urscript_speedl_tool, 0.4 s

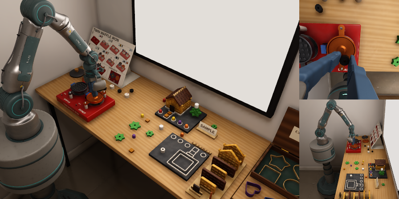R -315 1005 1282, 0 100 0, 55 0 -84, 24. Base. Camera 1139, 0 63 77, 100 0 0

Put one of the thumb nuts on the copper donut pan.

speedl(in_tool([-0.120, 0.004, 0.030, 0.00, 0.00, -0.19]), a=5)
rq_move(224)
set_base([0.000, 0.000, 0.000])
